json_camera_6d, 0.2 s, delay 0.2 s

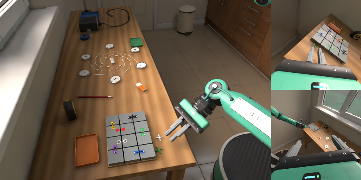R 328 -543 823, -53 81 -25, -85 -50 18, 110. L 119 152 674, -70 69 16, -55 -67 49, 14. Camera 612, -5 -76 -65
{"right": {"position": [0.328, -0.543, 0.823], "rotation": [-0.025, -0.311, -0.950, -0.848, -0.497, 0.185], "gripper": 0.110}, "left": {"position": [0.119, 0.152, 0.674], "rotation": [-0.447, -0.258, -0.857, -0.553, -0.673, 0.491], "gripper": 0.014}}

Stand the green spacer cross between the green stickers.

{"right": {"position": [0.328, -0.543, 0.823], "rotation": [-0.024, -0.311, -0.950, -0.847, -0.498, 0.184], "gripper": 0.110}, "left": {"position": [0.125, 0.163, 0.679], "rotation": [-0.555, -0.449, -0.701, -0.427, -0.569, 0.703], "gripper": 0.014}}
